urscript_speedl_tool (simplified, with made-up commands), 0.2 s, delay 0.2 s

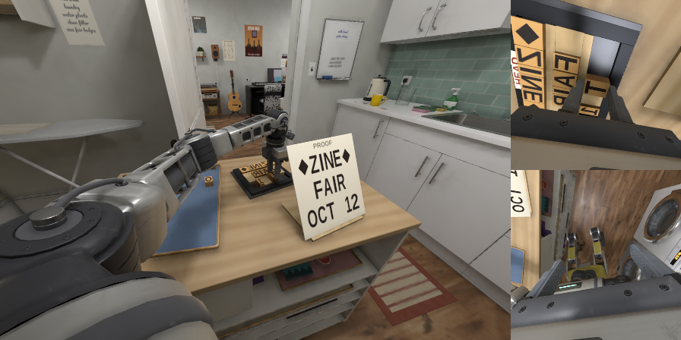R 299 -17 -21, 0 100 0, 71 0 -71, 110. L 70 361 564, 0 100 1, 47 1 -88, 39. Base. Head 45 32. Camera 413, 0 52 85, 100 0 0

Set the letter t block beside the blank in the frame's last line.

right: speedl(in_tool([0.000, 0.000, 0.000, 0.00, 0.00, 0.00]), a=5)
right: rq_move(0)
left: speedl(in_tool([-0.010, 0.002, 0.022, 0.00, 0.00, 0.00]), a=5)
left: rq_move(179)
set_base([0.000, 0.000, 0.00])
set_head([0.00, 0.00])
